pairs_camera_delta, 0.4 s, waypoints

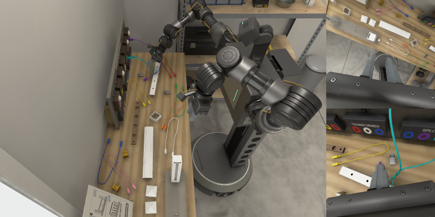R -104 -308 1694, -58 66 47, -40 -74 54, 0. L 110 24 929, -20 60 77, -16 -80 58, 26. Base. Camera 2101, 0 -59 -81

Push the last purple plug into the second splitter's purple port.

R: position x=-22 y=+75 z=+60 rotation rx=+0.0 ry=+3.9 rz=+5.5 | L: position x=+0 y=+0 z=+0 | base forward=+0 left=+0 turn_left=+0.0
